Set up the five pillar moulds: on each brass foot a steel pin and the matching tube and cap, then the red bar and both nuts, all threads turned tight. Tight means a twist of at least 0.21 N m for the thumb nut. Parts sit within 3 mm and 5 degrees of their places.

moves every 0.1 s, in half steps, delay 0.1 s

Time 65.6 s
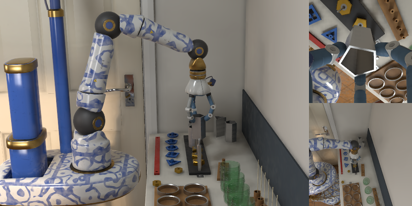C515 R535629683500600501531501405044t500470646i525515646m474514646e458541673

hold
R500524500499500502500
R502550501498498504500
R501560503i495494498
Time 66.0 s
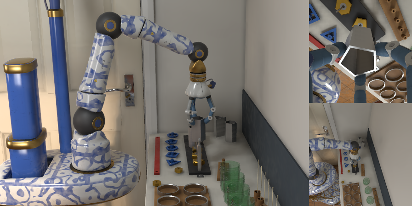C515 R535633683499600501532501405044t500470646i525515646m474514646e459542674

R500558500
R500556500e520512524
R500556500
R500546500
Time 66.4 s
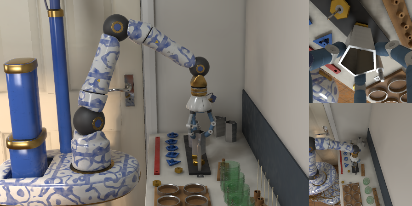C515 R535646684498600500532501405044t500469646i526514646m474514646e464544679

R500532500
R500528500
R500524500
R498514499
